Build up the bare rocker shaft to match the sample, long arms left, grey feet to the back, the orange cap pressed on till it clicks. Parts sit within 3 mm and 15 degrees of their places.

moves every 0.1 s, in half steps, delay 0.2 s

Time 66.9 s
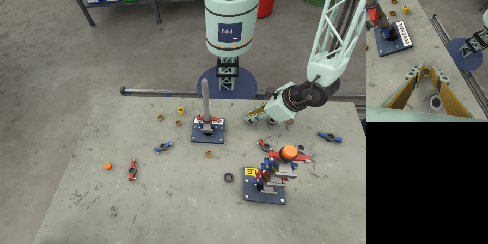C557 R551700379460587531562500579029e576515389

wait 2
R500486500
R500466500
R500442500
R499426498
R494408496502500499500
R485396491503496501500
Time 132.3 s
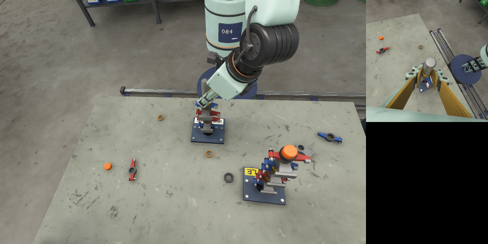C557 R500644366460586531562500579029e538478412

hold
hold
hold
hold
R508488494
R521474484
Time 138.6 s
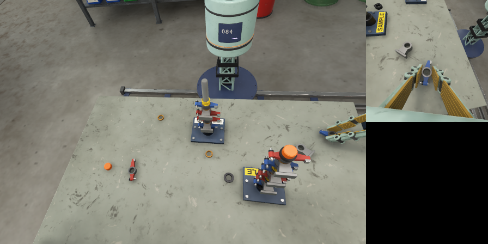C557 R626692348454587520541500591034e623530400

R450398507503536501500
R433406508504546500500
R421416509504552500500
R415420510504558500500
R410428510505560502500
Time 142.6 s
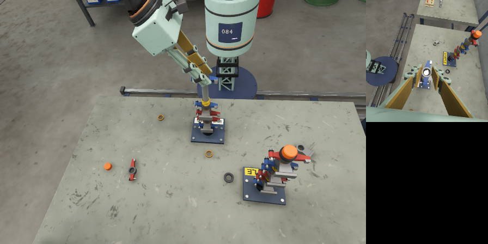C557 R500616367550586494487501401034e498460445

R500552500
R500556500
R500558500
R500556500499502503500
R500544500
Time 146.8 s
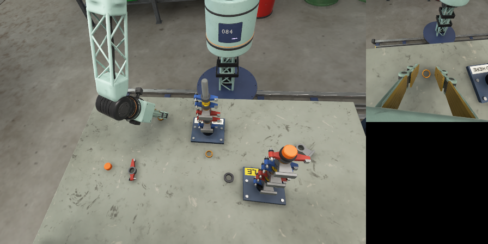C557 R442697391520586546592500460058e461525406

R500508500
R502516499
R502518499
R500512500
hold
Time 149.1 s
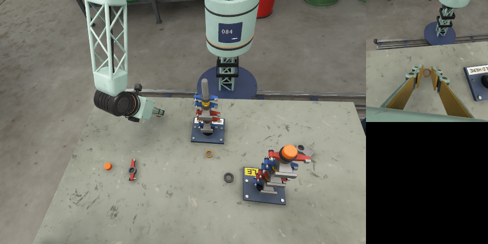C557 R442687391519587545592500461029e465515410

R533398485504462500500
R540400482504456500500
R544402480504452500500
R547402479504448500500
R551404477504446500500
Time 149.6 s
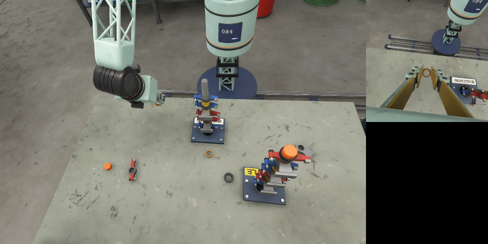C557 R451658387502588548600500496029e484494414

R553408476504444500500
R553410476504442500500
R555412475504442498500
R557414475502444499500
R557418476502446499500
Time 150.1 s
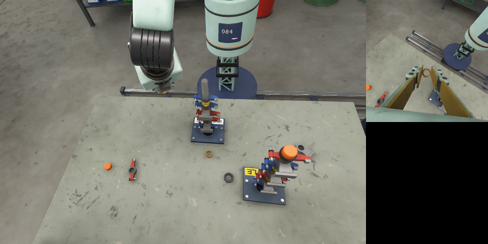C557 R463636382479587545591500542029e509475421

R559422476502446499500
R560428473500444500500
R564436471500444500500
R572446470500446500500
R576460468500446500500
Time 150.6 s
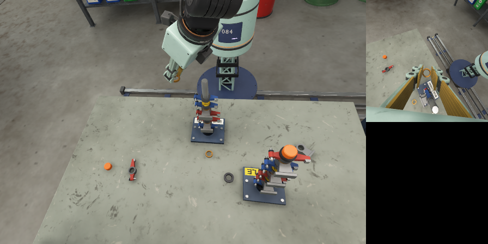C557 R479616375459587529558500581029e529459436

R572480470500454500500
R564496476501462497500
R548506481501474497500
R534508487501484497500
R516506493498492496500
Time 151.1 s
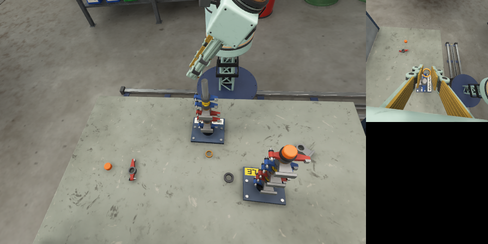C557 R498609368450586509518500598029e542453443

R505502498
R500500500499500498500
hold
R500502500
R500506500
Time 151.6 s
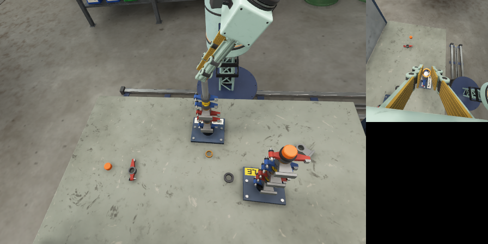C557 R500610367451587507514500599029e543453443

R502512499
R502518499
R500518500
R500520500
R500524500
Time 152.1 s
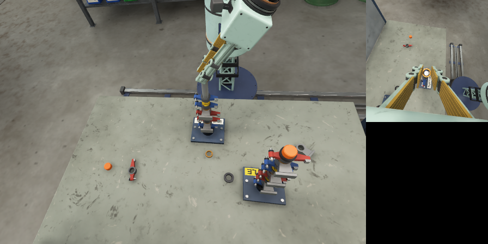C557 R501613367450587507514500599029e543454441

R500534500
R500542500
R500544500
R500542500
R500542500
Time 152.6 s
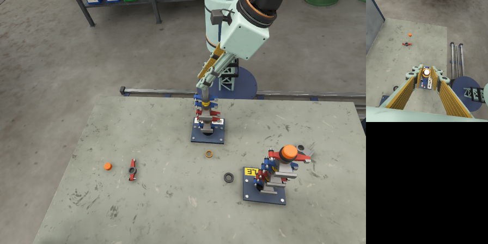C557 R500622367450586508514500599029e543458435

R500542500
R500534500
R500528500
R500516500
R500508500500500500529
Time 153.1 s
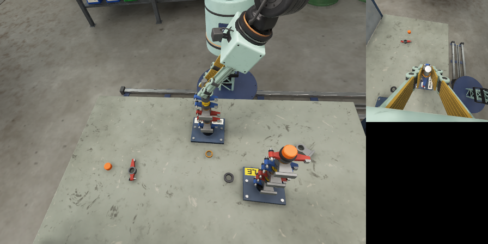C557 R500632367450586508514500599029e543463429

R500504500
hold
hold
hold
hold
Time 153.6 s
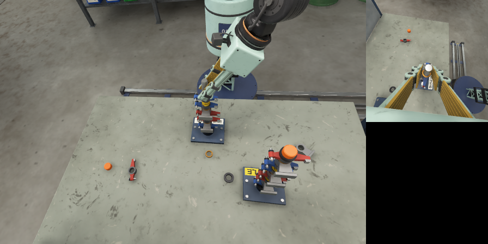C557 R500633367450586507514500599053e543464428

hold
hold
R513486499
R527472497
R550462493
R567466488500500500525
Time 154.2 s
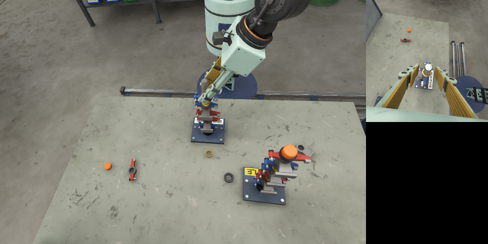C557 R504630366450586507514500599058e545462430

R587476483500496500500
R599490477500490500500
R602512474502486499500
R599534471502482499500
R592554470501478497500
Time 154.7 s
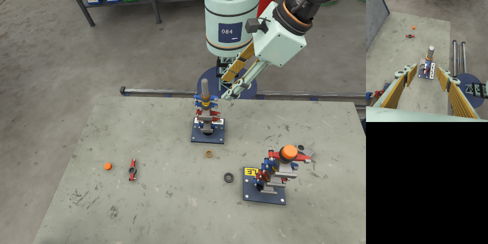C557 R528627361449586503506500600083e558461432

R587564470499476498500
R581572470499474498500
R578576469498474496500
R576578470498472496500
R576578470498472496500
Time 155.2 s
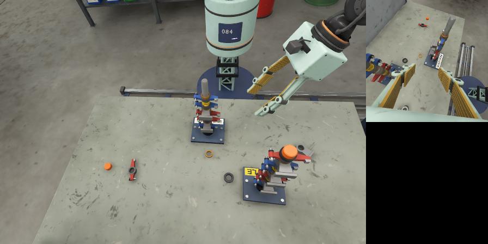C557 R550644354449586493485499599083e574472422

R574580469498472496500
R572580470498472496500
R572580470498472496500
R573580472498472496500
R574582469498472495500
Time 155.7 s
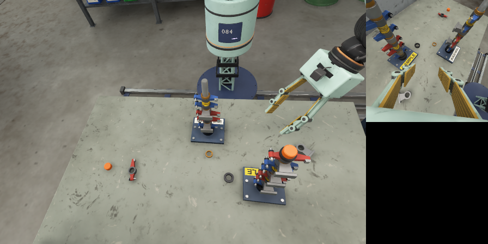C557 R569665346452586482462498592083e589486413

R572582470498472495500
R572582470498470496500
R570578471498470496500
R563570474497474497500
R550558480496480495500
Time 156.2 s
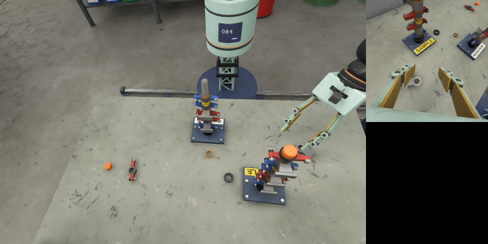C557 R586684339457586473443498582083e602503406

R537542484498484495500
R525528487498488496500
R512512492
hold
hold
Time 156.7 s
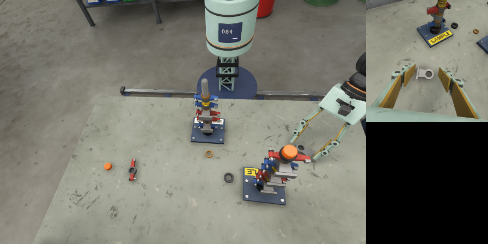C557 R596694336462586467434499575083e608511403

hold
hold
R501514497
R501528497
R501534497
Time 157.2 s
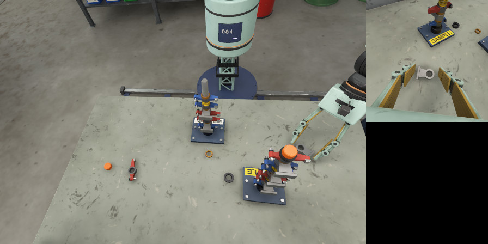C557 R595695335462587467433500575083e608511402

R500524500
R501516502
R500512500
hold
hold
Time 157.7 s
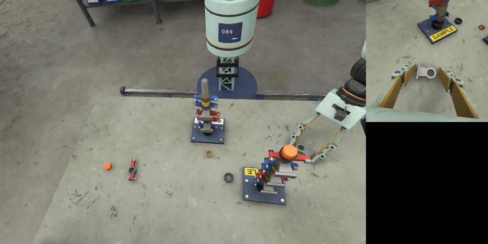C557 R596700335462586467433500575083e609517400

R500500500500500500460
R500500500500500500460
R500500500500500500460
hold
R500500500500500500460
R500500500500500500490
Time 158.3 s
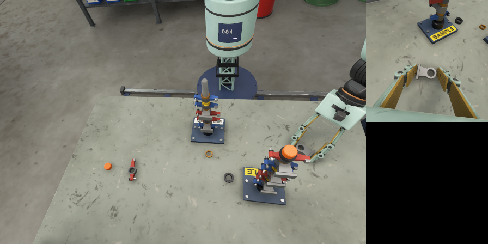C557 R595701335462586467433500575064e609517400

R500500500500500500490
R500500500500500500490
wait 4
R500484500
R500466500
R501442502
R498424501
R488402503502504499500
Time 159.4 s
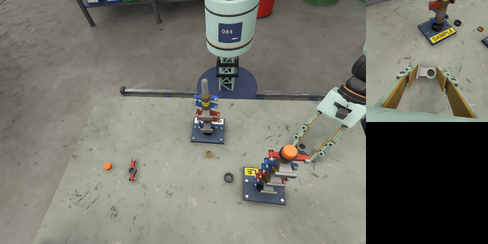C557 R596693335463586466433500574064e608512403

R475390507502508499500
R456392513501514502500
R442398517501518502500
R432406520501520502500
R423410524501522502500
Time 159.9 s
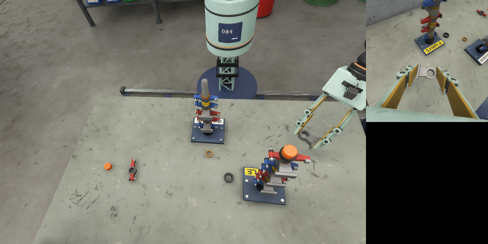C557 R587668338461587469439501579064e598490413

R421414524501524502500
R417416526502524504500
R416420527502526504500
R414422528502526504500
R413422526502526504500
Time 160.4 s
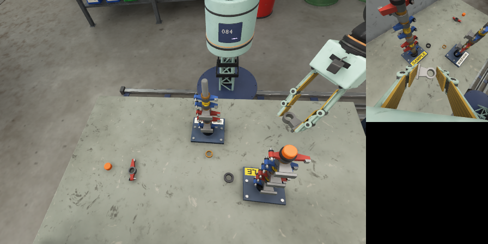C557 R565645345456587478458501591064e582474423

R413422526502526504500
R411424527502526504500
R412426529501526502500
R410426529501526502500
R407428528502526504500
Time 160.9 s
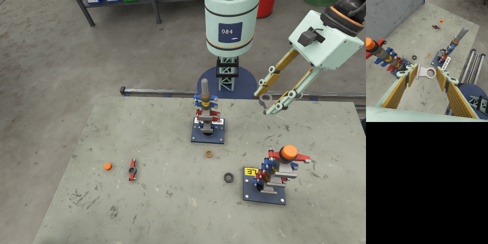C557 R542625352452587489479501598064e567461433

R405432527502526505500
R403438528502526505500
R398448531502526504500
R395462530502526504500
R406484525502522504500
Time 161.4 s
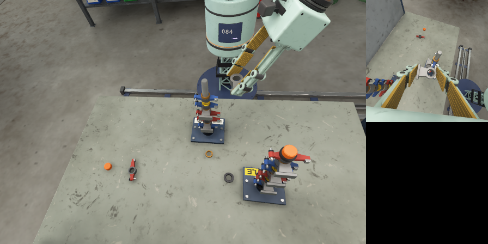C557 R519611359451587499499500600064e553454442

R421500520500518504500
R443508515500512504500
R463508510499508503500
R482504504
hold
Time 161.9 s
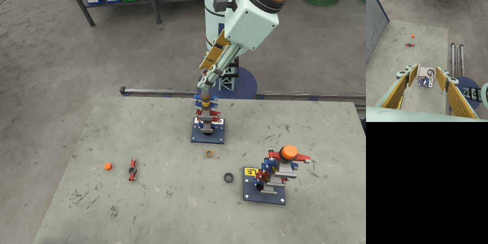C557 R501610363451587507513500599064e543454442

R502498499
hold
hold
R500506500
R500512500500498500500
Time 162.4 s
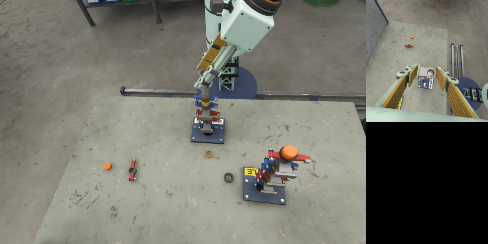C557 R500610363450586507513500599064e543454441

R500516500
R500516500
R500520500
R500526500
R501536502
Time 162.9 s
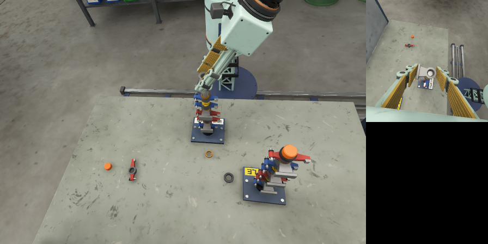C557 R500615363450586506513500599064e543456439

R502544499
R502550499
R502550499
R502542499
R500530500
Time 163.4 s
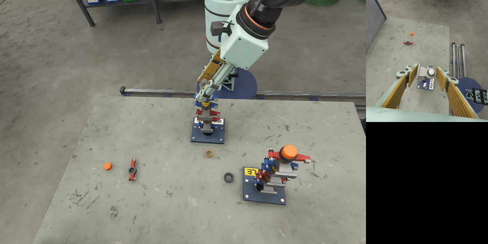C557 R500628363450586506513500599064e543461431

R500518500
R500508500499500498519
hold
hold
hold
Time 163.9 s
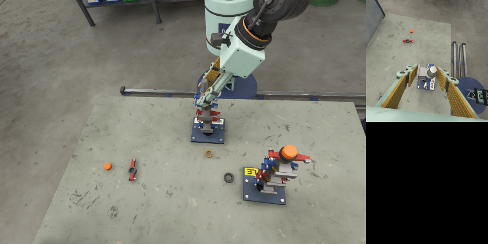C557 R500631363450587506512500599076e543463428

hold
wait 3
R513486499
R527472497
R550462493
R564468487500504500475
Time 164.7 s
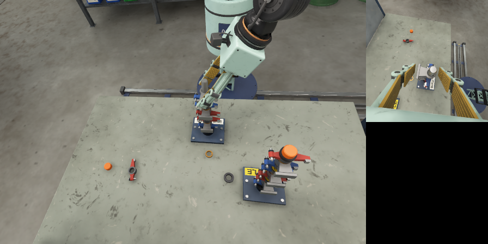C557 R503629363451587506512500599083e544462430

R574492474504518500500
R571520457506534499500
R546558446507548497500
R517580451505554496500
R493596455503554497500
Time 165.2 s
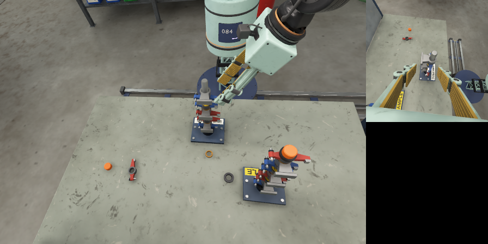C557 R518627356452587515528499596062e552470421

R481602462501552497500
R473602468497548497500
R466602474494546496500
R464600479495544498500
R461602480495544498500
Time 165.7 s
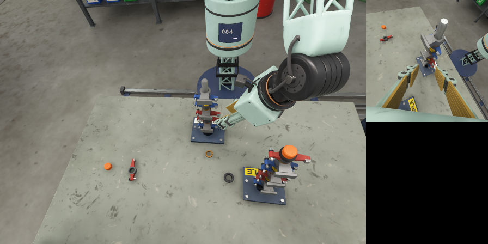C557 R516651346466587537569496572058e543497397

R461602482495544498500
R460600483494544501500
R460602485496544502500
R463600486499542503500
R466590489499536503500
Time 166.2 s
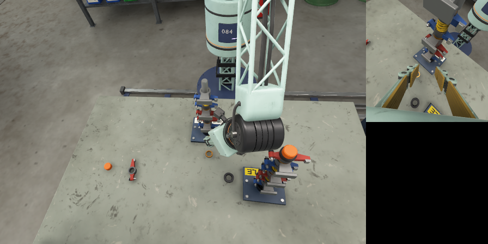C557 R507677341483587546592497539058e528522383

R474574490497528503500
R481552493497520503500
R487536495497512503500
R493518499
R496508502498502501500
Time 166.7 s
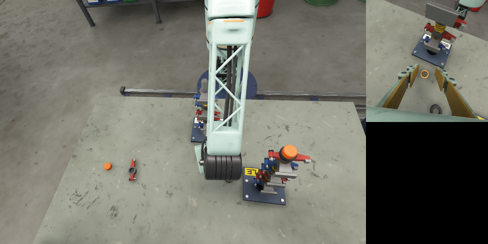C557 R500696338494586551599500513058e519539377

hold
R500500500
R499500498
R499508498
R499518498
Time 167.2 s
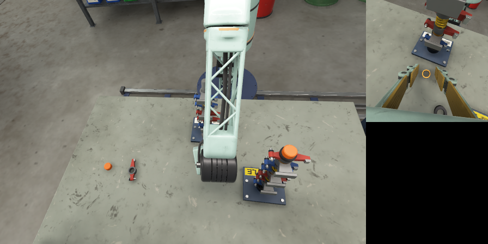C557 R499697338494586550599500512058e518540377

R500518500
R500512500
hold
hold
R500500500
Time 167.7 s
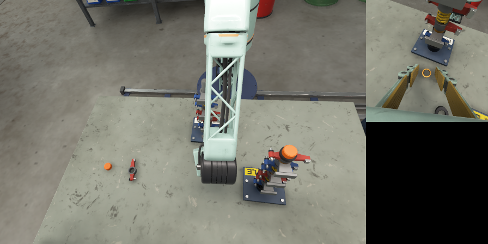C557 R499700338494586550599500512058e518542376

R500500500498500501460
R500500500500500500460
R500500500500500500460
R499502498500500500460
R500500500500500500460
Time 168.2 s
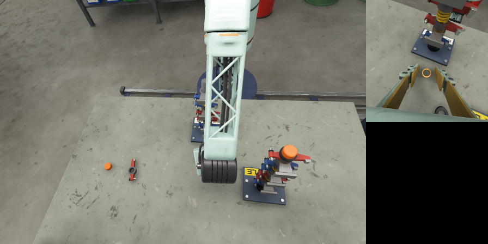C557 R499700338494586550599500512041e518542377

hold
hold
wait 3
R500484500
R500466500
R500442500
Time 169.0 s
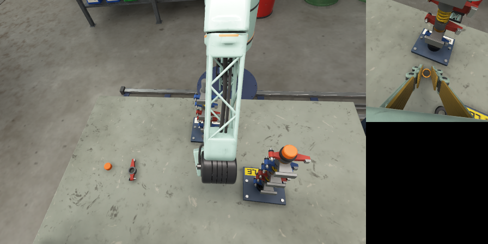C557 R499700338494586550599500512029e518542377

R500426500
R496408502502506499500
R491398500502512499500
R485396500502516499500
R483396501504520498500
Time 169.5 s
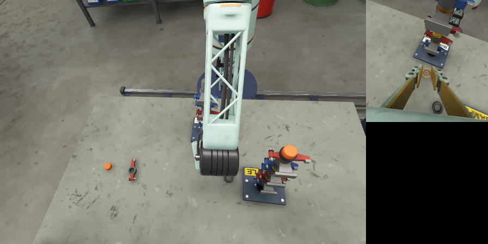C557 R499682338495587549600501510029e518526383

R481398502504524498500
R477398504504528498500
R476398504504530498500
R476398506504530498500
R478398510504532498500
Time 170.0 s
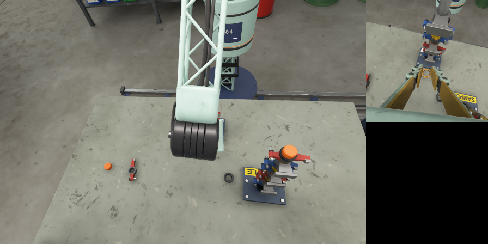C557 R494655339505588548599501489029e511510392

R482398514504534498500
R486398522504538498500
R491400528503540497500
R498404540503542497500
R508410551503544497500
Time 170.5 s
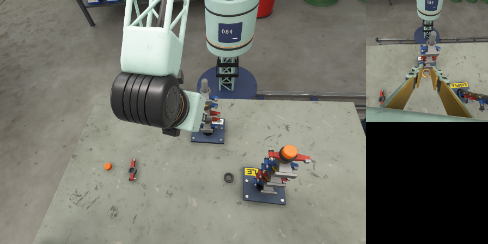C557 R490628342519587545592501460029e504495405

R522426565503546497500
R534444575503544497500
R541472572503536497500
R540492559504528498500
R530506542504518498500
